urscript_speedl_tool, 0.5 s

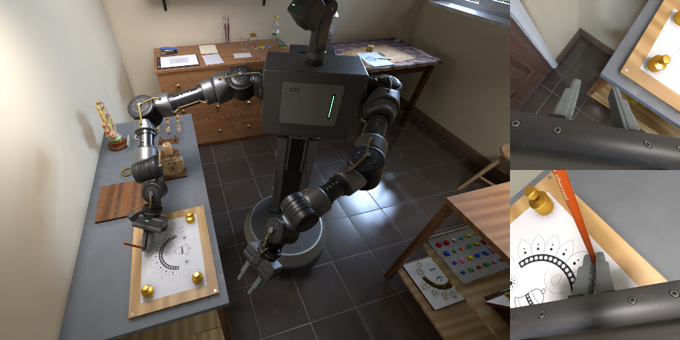R -375 846 457, -16 76 -63, -97 0 26, 5. L -13 783 311, -47 80 -37, -62 0 79, 42. Base. Camera 883, 1 70 71, 100 -1 0

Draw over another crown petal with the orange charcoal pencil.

speedl(in_tool([-0.020, -0.024, -0.016, 0.00, 0.00, 0.00]), a=5) # right
rq_move(255) # right
speedl(in_tool([0.000, 0.000, 0.000, 0.00, 0.00, 0.00]), a=5) # left
rq_move(157) # left
set_base([0.000, 0.000, 0.000])
